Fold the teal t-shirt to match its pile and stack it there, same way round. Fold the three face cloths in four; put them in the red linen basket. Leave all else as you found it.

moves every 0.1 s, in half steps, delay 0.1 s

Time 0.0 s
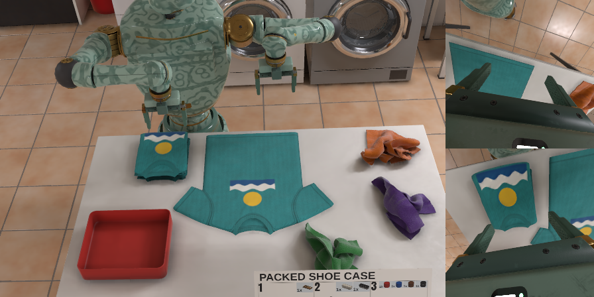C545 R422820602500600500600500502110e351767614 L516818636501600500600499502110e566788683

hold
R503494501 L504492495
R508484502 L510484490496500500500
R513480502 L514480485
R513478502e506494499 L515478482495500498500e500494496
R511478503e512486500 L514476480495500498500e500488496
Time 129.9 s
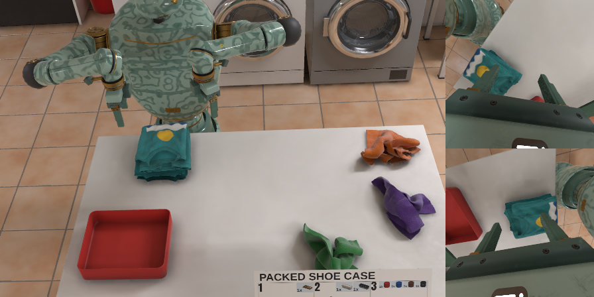C545 R388803598500600500502500600080e323770620 L458803601500600500549500413080e524753631

R501498502 B502517500
B502527500
B503535500
B504543500
B505549499
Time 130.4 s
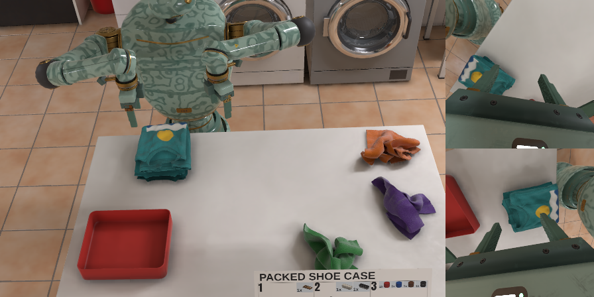C545 R402803597500600500502500600080e334770618 L472803600500600500548500413080e535753630

B505555499
B506559500
B506563500
B506565500
B506565500
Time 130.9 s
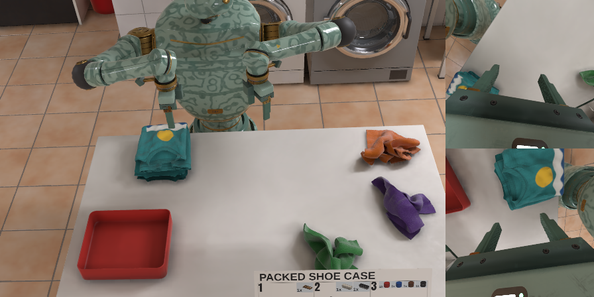C545 R433803592500600500502500600080e364770614 L503803595500600500548500412080e566753625

B506564500
B506562499
B506559499
B505554500
B504548500
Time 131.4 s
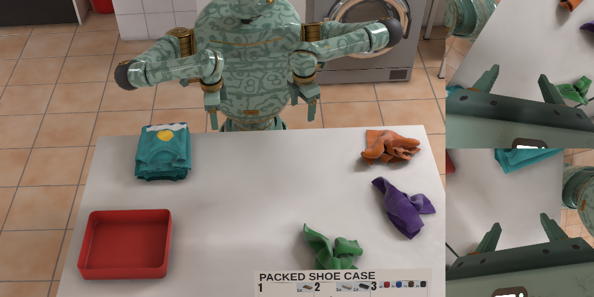C545 R467803588500600500502500600080e398770610 L537803591500600500548500412080e600753620

B504542500
B503534500
B502525500
B502517500
hold
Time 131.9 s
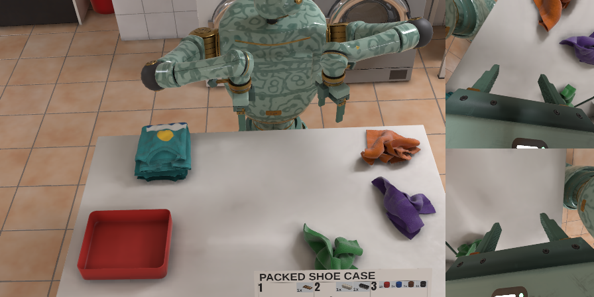C545 R486803585500600500502500600080e419770607 L556803588500600500548500412080e621753618

hold
hold
hold
hold
hold
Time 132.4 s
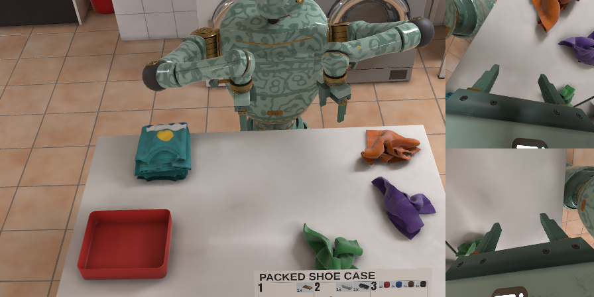C545 R487803585500600500502500600080e421770607 L557803588500600500548500412080e623753617

hold
R533508497500500496497 L528506509500486500497
R568516494501500493495 L560512517500470500500
R586518493501502493500 L574516518500464500497
R584518494499502494497 L573514519500464500494
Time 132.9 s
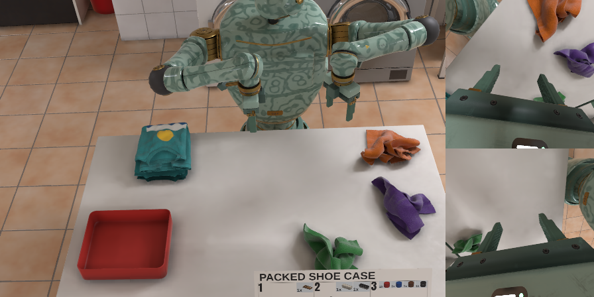C545 R496806584503600500502500600075e426772604 L565805590500600500560500420074e628754621

R578518495500500491500 L568514519500466500500
R579518494500500491497 L568514519502466499497
R581518493500502491500 L570516518502466499500
R581518493500502491497 L570516518501466497500
R581518493500500491500 L568514519499466498500
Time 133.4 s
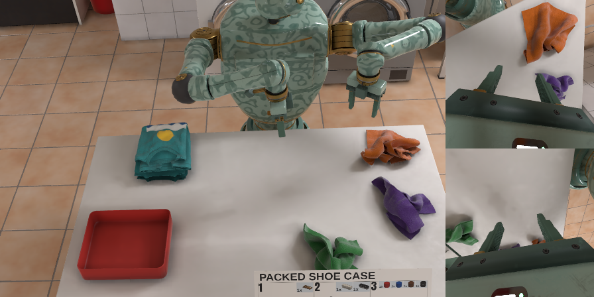C545 R518811581510599500504500600066e443777598 L585810594499600500583501444068e642762635

R578518492500500491497 L568514519500464500495e535550549
R578518492500502491500 L570514518502464499500e530554545
R581518493500502491497 L569514516501466497497e527558544
R580518491498500492500 L567514517499466498500e522554547
R574516493498500492500 L564514516500468500500
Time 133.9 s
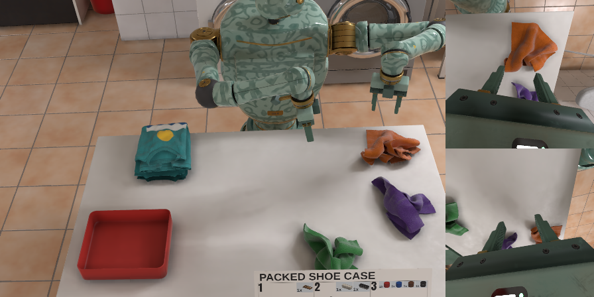C545 R540817579517598500504499600060e461782596 L604814599500600500597500475060e651776649

R545510498 L541508511502480499500
R513504499
R499498498
L498498501499500498500
R501498502499500498500
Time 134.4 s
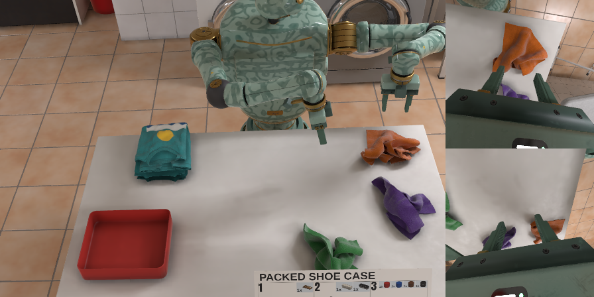C545 R548818578520598499504500600060e470784597 L611816601500600500599500487060e653782655

hold
hold
hold
hold
R471494505500500496500 L492528518506496499495
R440490508501500493500 L485558534511492499491
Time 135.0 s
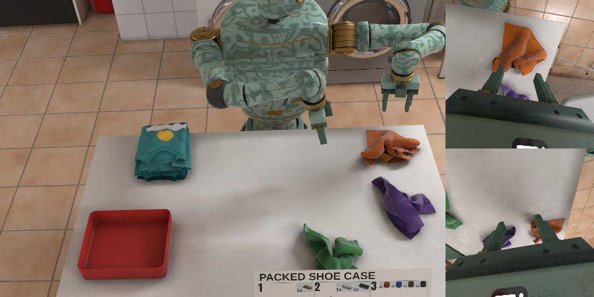C545 R548818578521598499504500600060e470784597 L611816601500600500599500487060e654782655

R427488509500500491500 L480566541513492499500
R428486511500500491500 L480566541513492499495
R431488512500500491500e420524501 L481566540513490499500
R431488512502500492500e427524505 L481566540513490499496
R429488513502500492500 L481566540513490499500
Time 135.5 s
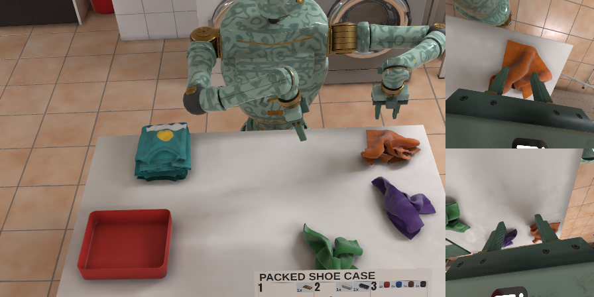C545 R529815581530595498504501600060e445790596 L606835612501599513600499496042e654788658

R433488512501500493500 L484560537513492499500
R458492508500500496500 L490536524509496500500
hold
L501500502
R501500502
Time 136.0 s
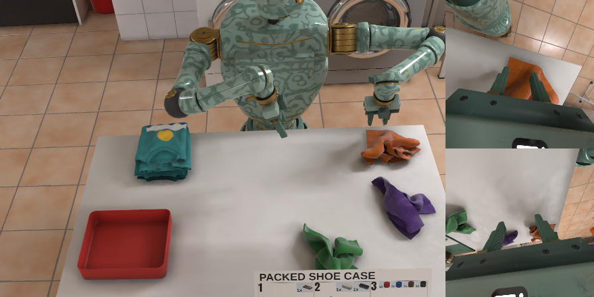C545 R518813583535594498505500600060e435792598 L603846618501598521600499500042e654789657

L498500501498500501497
L495516503496504500500
L492532507492510502500
L492538509490512503500
L493536508490510503500
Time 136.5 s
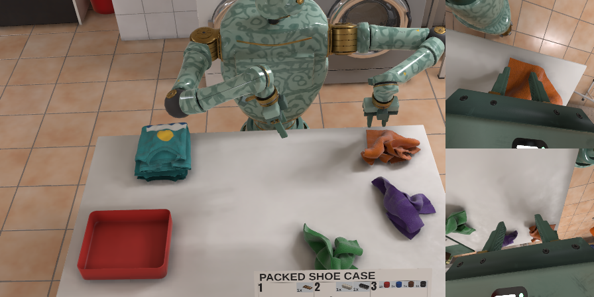C545 R518813583534594499504500600060e436792598 L602850619501598518600500497039e654790658

L496528505
L499518503498502501500
L498514501500500500497
L500514500
L500516500
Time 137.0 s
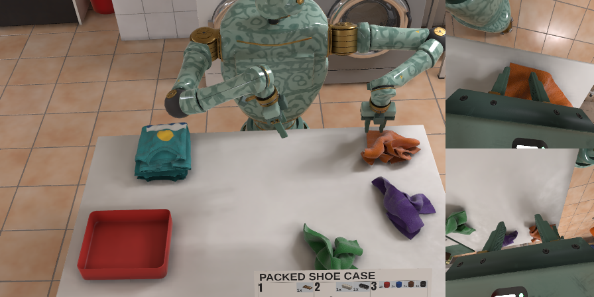C545 R518813583534594499504500600060e436792598 L601857620501599514600501492037e655792660

L501514502
L500508500
hold
hold
hold
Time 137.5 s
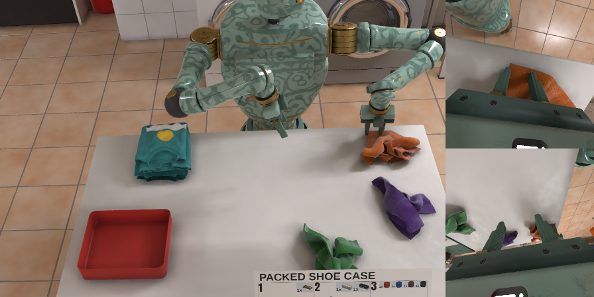C545 R518813583534594499504500600060e436792598 L602860620501599514600500492036e654792659

L499502503
L499504503500500500496
hold
L500502500
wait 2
L501502502500500500496
hold
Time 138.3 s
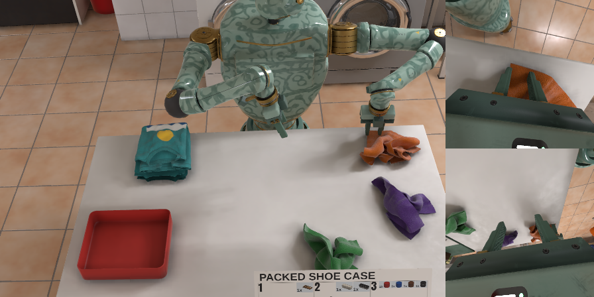C545 R518813583534594499504500600060e436792598 L602860620501599514600500492032e654792659

hold
L501502502500500500496
hold
L503504501500500500496
hold
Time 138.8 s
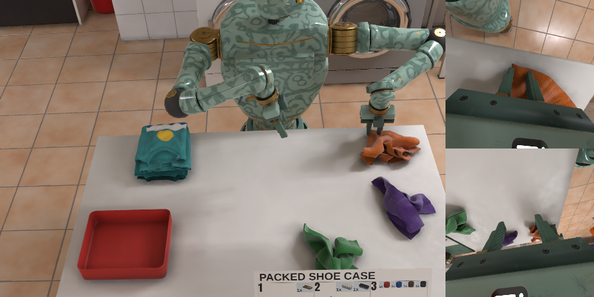C545 R518813583534594499504500600060e436792598 L602860620501599514600500492022e654792659

hold
L503502501500500500496
hold
hold
L501502502500500500496
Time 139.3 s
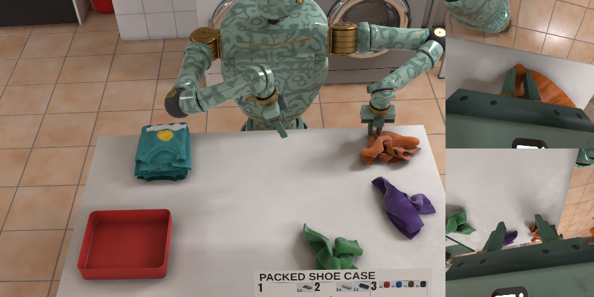C545 R518813583534594499504500600060e436792598 L602860620501599514600500492017e655792660

hold
hold
L501502502501500502496
hold
L503502501500500500500
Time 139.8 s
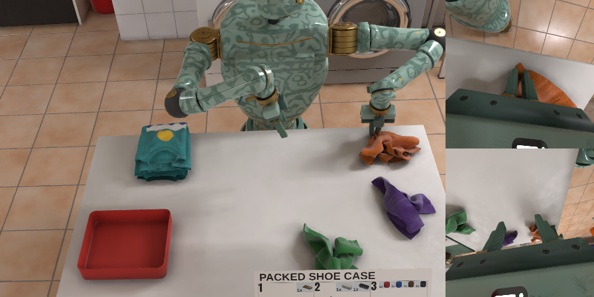C545 R518813583534594499504500600060e436792598 L602860620500599514600501492010e655792660

hold
L501502502500500500497
hold
L501502502500500500503
hold
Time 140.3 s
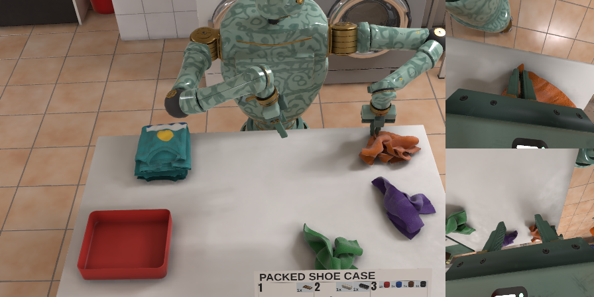C545 R518813583534594499504500600060e436792598 L602860620501599514600501492005e655792660

L501502502500500500497
hold
L503502501
hold
hold
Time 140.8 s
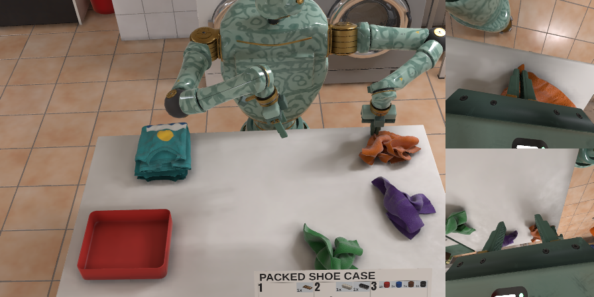C545 R518813583534594499504500600060e436792598 L602860620500599514600501492004e655793661

L501502502502500499490
hold
hold
hold
hold
R489500501500500496500 L504480486498500501500
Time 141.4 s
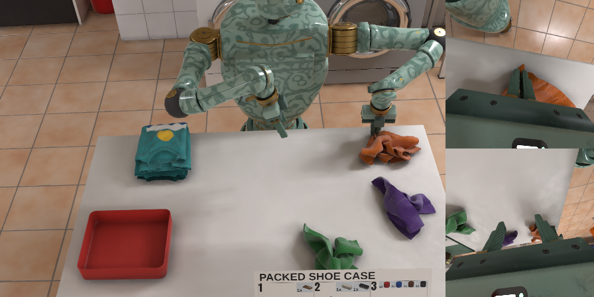C545 R518813583534594499504500600060e436792598 L603860620501599514600500492004e655792660

R479500500500500491500 L508456473496502500500
R475500500500500488500 L507444468497504499500
R477498499500500488500 L507442468497504499500
R477500499499500489500 L507444468497504499500
R478500501499500489500 L507444468497504499500
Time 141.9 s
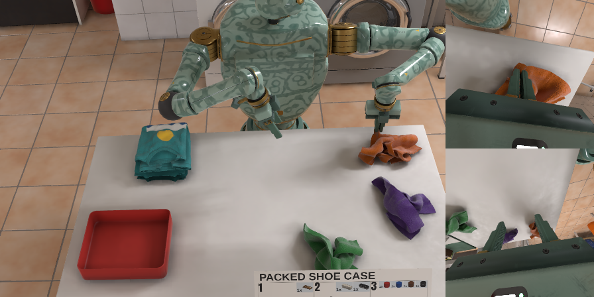C545 R514813583542591498505500600060e429797601 L604849613501599511599501490004e654790659

R478500501500500488500 L507444468496504500500
R478498501500500488500 L506444469496504500500
R479498500499500489500 L498442469489510501500
R479500500499500489500 L491442468485518502500
R480500502500500488500 L489442469481522504500
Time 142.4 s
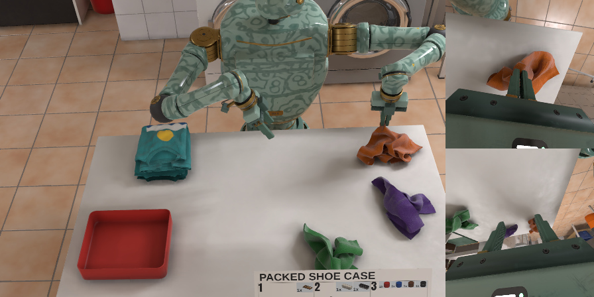C545 R508813583551586498505500600060e421803605 L605833604500600506599501484004e654786654

R482500501500500488500 L488442470481522504500
R482500501499500489500 L487442468480522502500
R481500499499500489500 L487442468480524502500
R482498501500500488500 L487440468481524504500
R482498501501500490500 L487440468481522504500
